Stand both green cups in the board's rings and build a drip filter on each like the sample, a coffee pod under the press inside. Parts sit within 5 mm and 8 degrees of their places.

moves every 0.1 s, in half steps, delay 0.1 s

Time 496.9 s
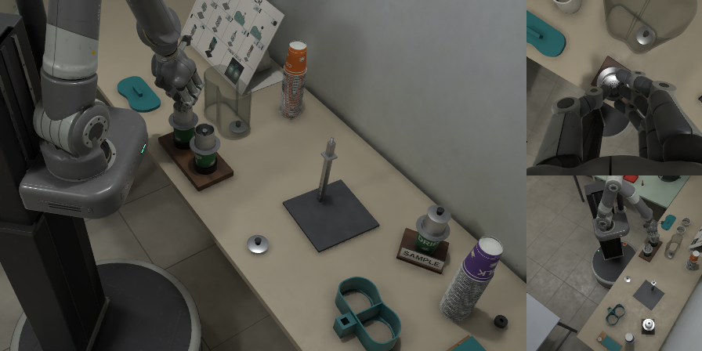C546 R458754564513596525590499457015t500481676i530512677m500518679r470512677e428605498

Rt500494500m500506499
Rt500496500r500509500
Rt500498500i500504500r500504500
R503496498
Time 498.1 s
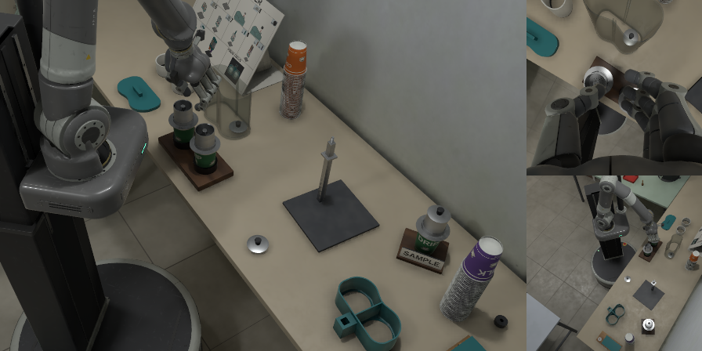C546 R468747559513596525590499457030t500472676i530525678m500526678r470525678e427603489

Rt500499500i500501500r500501500
Rt500490504i500514503m500509503r500514503
Rt500470507i500546504m500530506r500547504
Rt500449503i500578491m500545503r500579491
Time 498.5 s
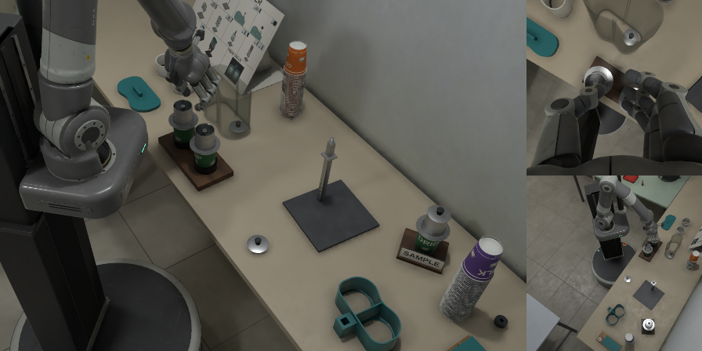C546 R468747559513596525590499457034t500470677i530528679m500528679r470528679e427603489

Rt500446497i500580477m500553497r500580477
Rt500463494m500538494
Rt500481495i500522485m500520495
Rt500489496i500508493r500509493
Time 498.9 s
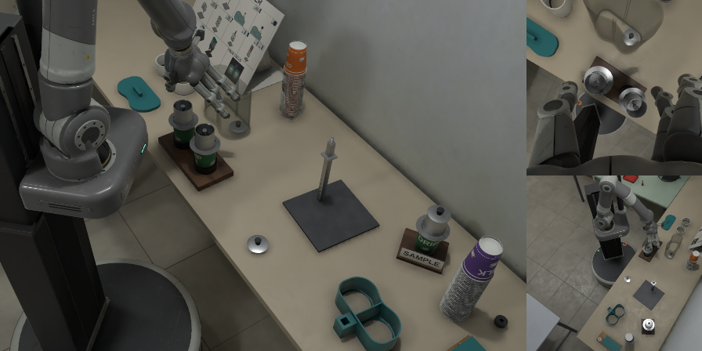C546 R468747559513596525590499457144t500417679i530616664m500584680r470616664e427603489

Rt500494497
R502500496t500501499m500496500
R521496484502502499500t500511500m500488500
R541492467502506499500t500511500i500501499m500489500
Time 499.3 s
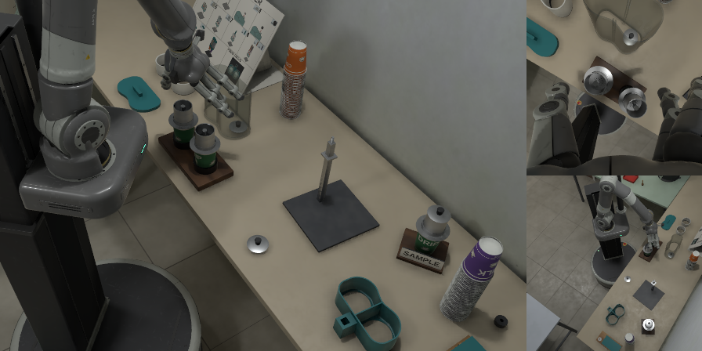C546 R468747559513596525590499457153t500409676i530624658m500589678r470623658e427603489

R564498451503510498500t500510499m500490499
R580508442504514495500t500508499m500490499
R586518441506516494500t500507500m500489500
R584522442506518494500t500507500m500488500
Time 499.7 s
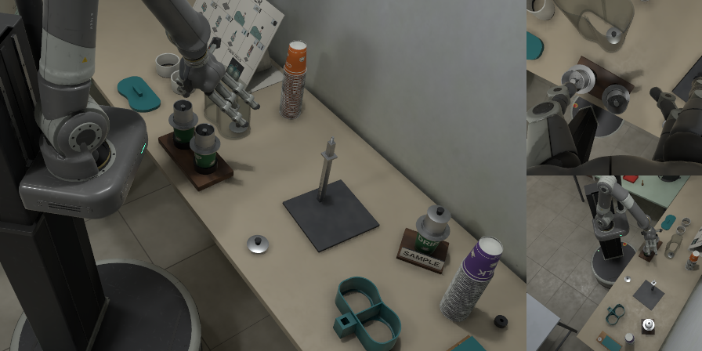C546 R481746550516595526587499450128t500422676i530625657m500573678r470623659e430603486

R575522445505518493500t500507499m500487500
R564520451505516493500t500507499m500488500
R557520455505514493500t500508500m500488500
R554520457505514493500t500508500m500488500
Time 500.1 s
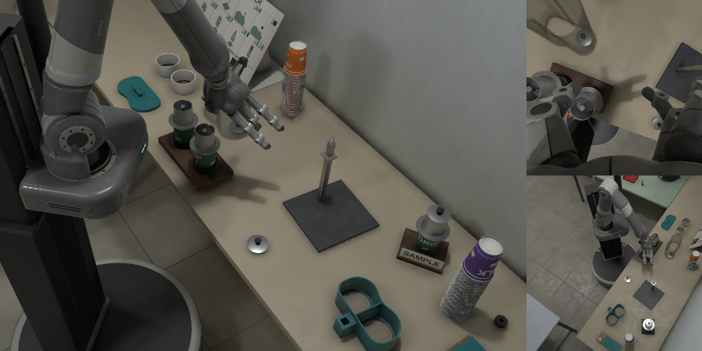C546 R498751538524593528580498440105t500430676i530625657m500558678r470623659e440604484

R549522458505514493500t500509500m500488500
R547522457505514493500t500510500m500488500
R550526450507514492500t500510500m500488500
R556530445508514491500t500510500m500488500
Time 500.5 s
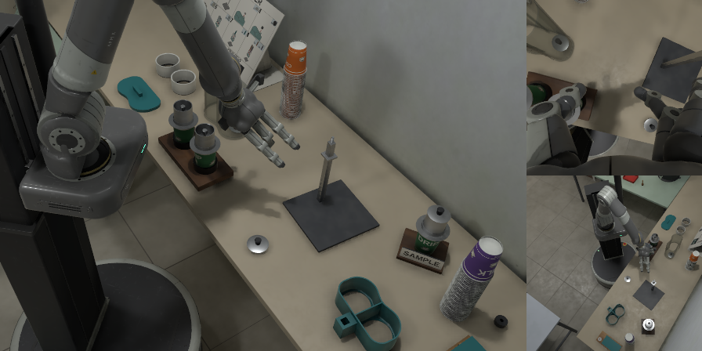C546 R509756529531591529573496432081t500439676i530625657m500544678r470623659e450608477

R557536435509516488500t500509500m500488500e565536428
R556540426510516485500t500511500m500489500e564544419
R548546419512514484500t500512500m500495500e564556398
R540548412513514483500t500512500m500496500
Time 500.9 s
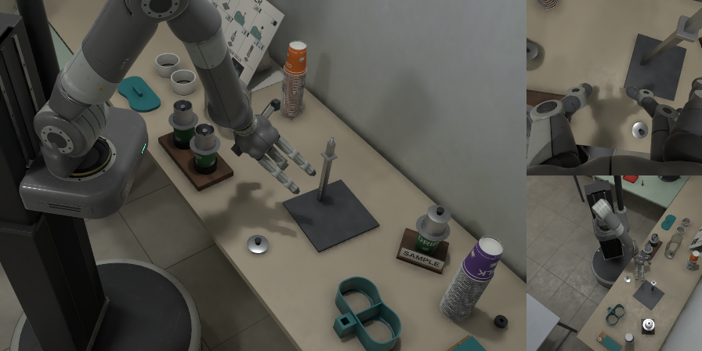C546 R522764515542586530565495424056t500450676i530625657m500530678r470623659e465615462

R524550405515510482500t500512500e541572375
R507548404514504480500t500512500e523574376
R485548407515498482500t500501500m500498500e505576372
R466546413516492484500t500503499i500496504m500494498r500499501e480580366
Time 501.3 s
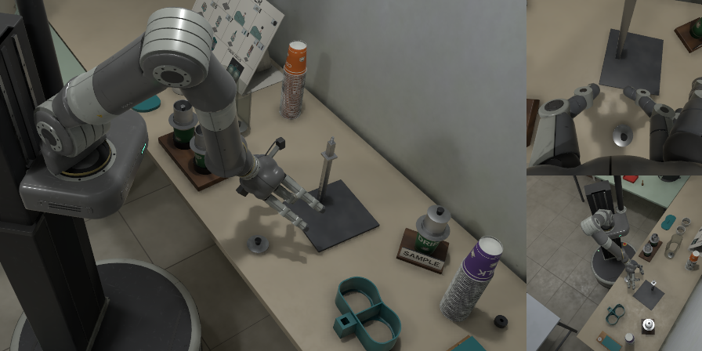C546 R529774495554576535559495419039t500464676i530625657m500526678r470623659e474630436

R453540423514490485500t500506500i500501500m500501500r500502498e457580366
R441536435512490489500t500505499i500499501m500497499r500501499e443574381
R441532451509490492500t500504499i500496503m500497499r500497502e444560407
R454528469507494496500t500501500i500501499m500501501r500502498e461544440
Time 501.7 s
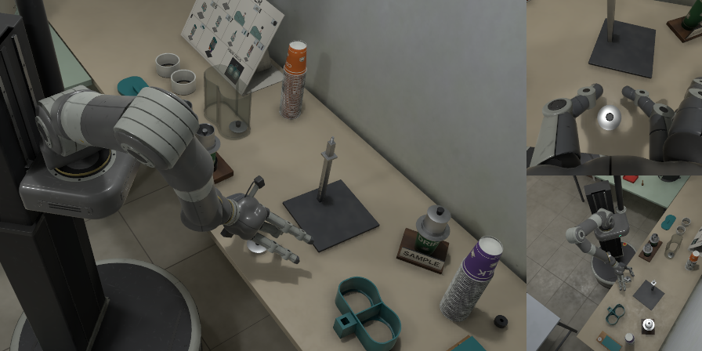C546 R519782478559566546564497423032t500469676i530624658m500524677r470622659e466647408

R469520483503496498500t500502500i500505496m500504501r500505496
R484510493i500503497r500508493
Ri500503497r500504496
hold
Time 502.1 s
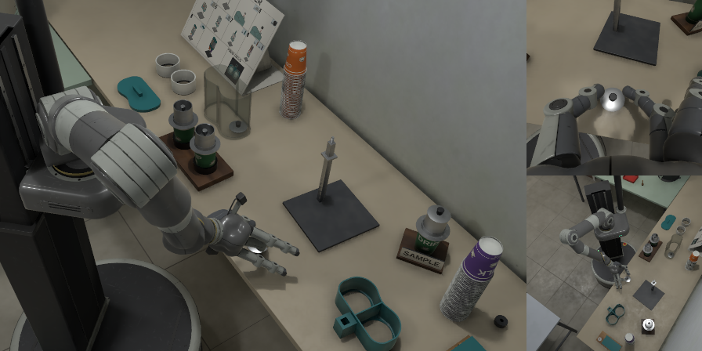C546 R512787474559563551567497425031t500471675i530623659m500525678r470624658e460653399

hold
hold
R502522499
R503544501
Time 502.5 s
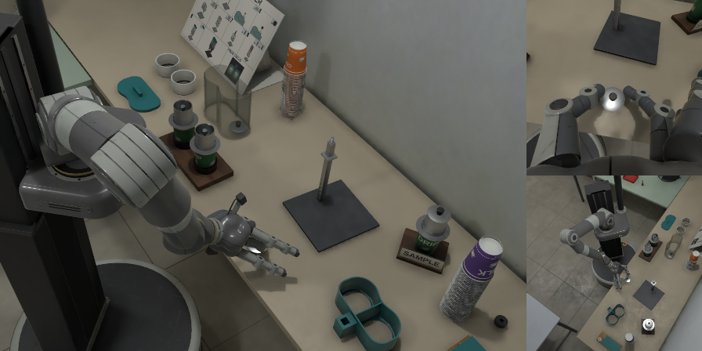C546 R512787474559563551566498425031t500472675i530624657m500526678r470624657e460653399

R501546502
R500532500498502501500
R500516500
hold
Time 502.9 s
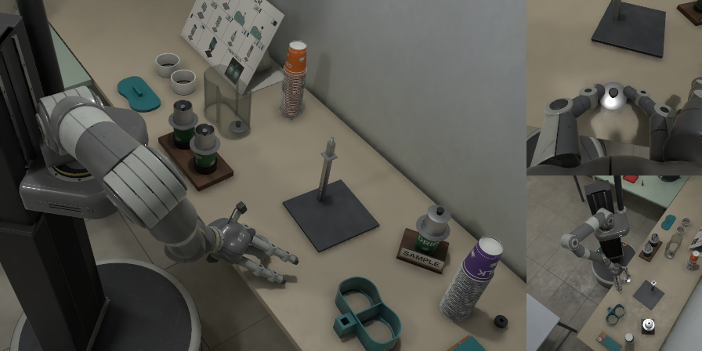C546 R513795474559563550566498425031t500472675i530624657m500526678r470625657e464663397

hold
hold
Rt500503500m500496500
Rt500504500m500495500
hold
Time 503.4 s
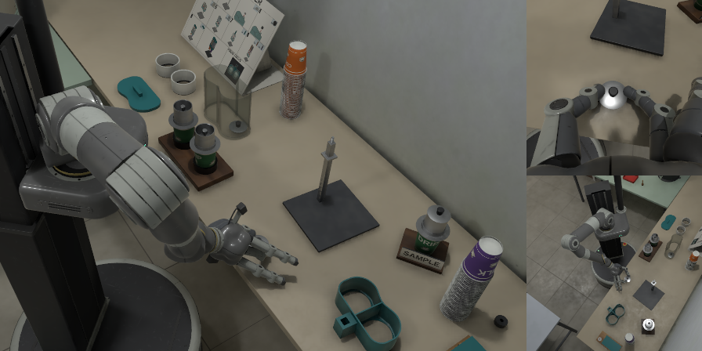C546 R513796474559563550566497425030t500472675i530624657m500525678r470625657e465663397

Rt500504500m500495500
Rm500495500
Rt500504501m500495500
Rt500504501m500495500
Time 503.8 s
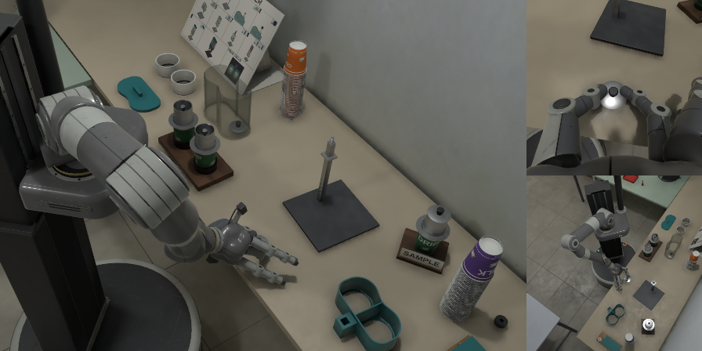C546 R513796474559563550566497425021t500476675i530624657m500520678r470625657e465663397

Rt500504500m500495500
Rt500501499m500497499
Rt500502499i500495504m500495498r500495505
R501500502i500493506r500493506
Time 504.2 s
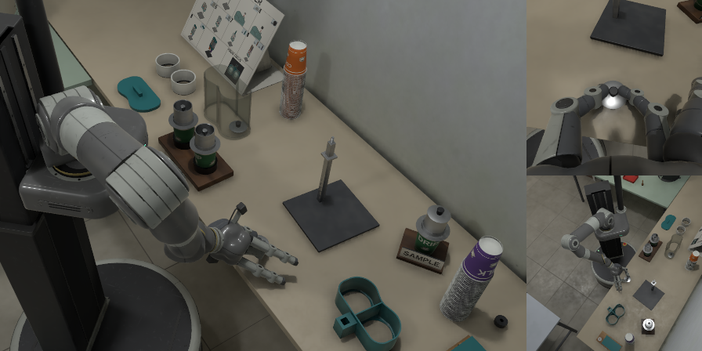C546 R513796473559563550566497425015t500478676i530624657m500517679r470624657e465663397

R513490511500502500500t500504499i500492506m500495498r500493506
R530478524500504500500i500493506r500495504
R547472545500508500500i500494505r500495504
R555468563500514500500e558478557
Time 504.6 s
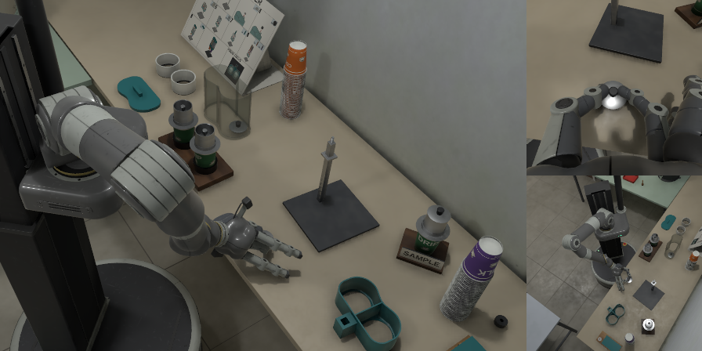C546 R517793477560563548564498423014t500479676i530616665m500516678r470617664e467661399

R555464575500516500500i500499501e565478573
R550462582499518498500
R545460585499520498500t500504499i500501499m500494498r500499501
R538458589499524498500i500501499m500493498r500498501
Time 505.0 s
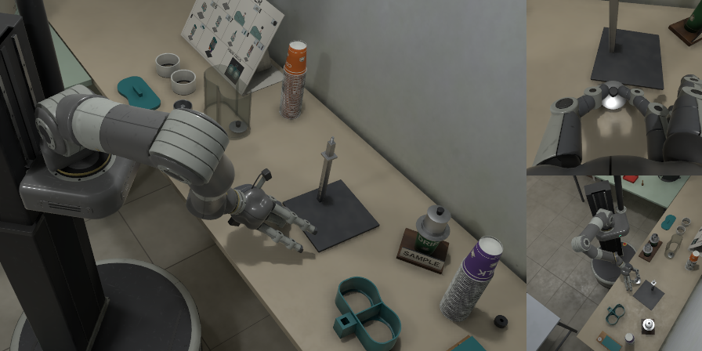C546 R529785494566563541554498416014t500479676i530614666m500516678r470614666e479657413

R527456591499526498500r500499501
R514452591499526498500i500498501
R500450588499528498500i500496502r500498501e541476608
R487448586500528500500i500496503r500501499
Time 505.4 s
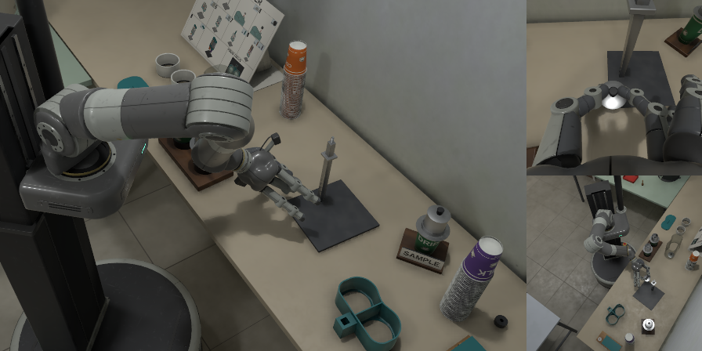C546 R534775513572563528537498407014t500479676i530613667m500516678r470613667e490652433

R471446582500530500500i500495503r500501499
R455446574499530498500i500495503r500498501
R438446564499530498500i500497501m500494498
R425450555497528499500i500498501r500496502
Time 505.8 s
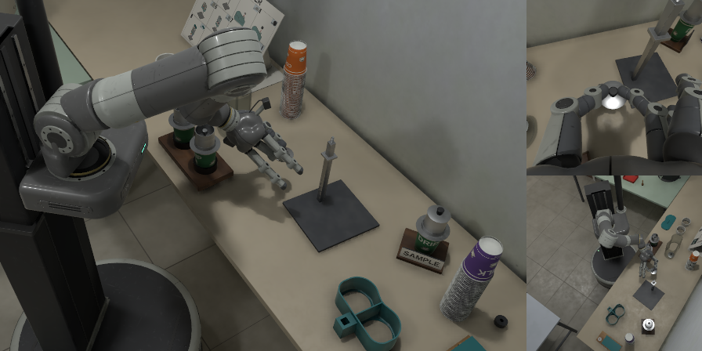C546 R526764529576563512516498401014t500479676i530607670m500516678r470611668e495646457

R419454544497526499500r500496502
R414456536499526498500r500496502e462458610
R409462527499524498500e455462602
R405468520500522500500e447462596
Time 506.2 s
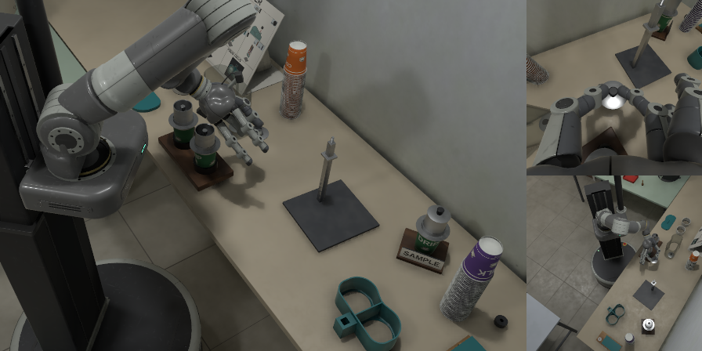C546 R507754538577563497498498400014t500479676i530605671m500516678r470606670e489637482

R402474515500520500500e443466589
R402480510499518498500e442474584
R408490505497514499500e447484577
R418498501498512501500e456492567
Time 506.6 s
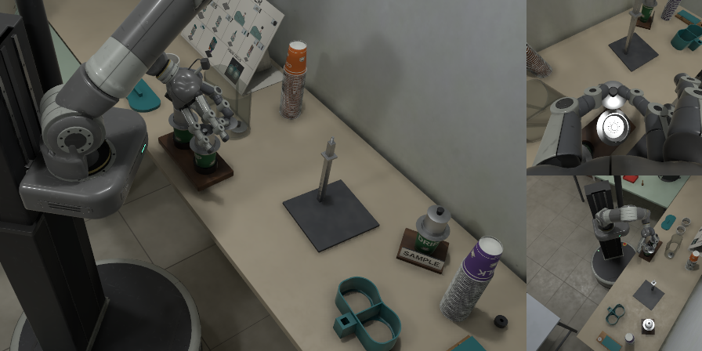C546 R486749540577563487484498401014t500479676i530605671m500516678r470605671e477630501

R437510499500510500500e471504558
R461518500500506500500
R481516499
Rm500495498
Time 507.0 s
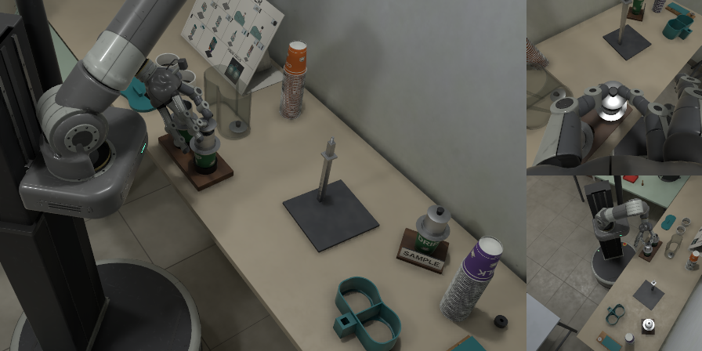C546 R474751540576563482479498402014t500479676i530605671m500516678r470605671e470630514

Ri500502499r500502499
R500500500i500503498r500503498
Ri500504498r500504498
R498506501i500503498
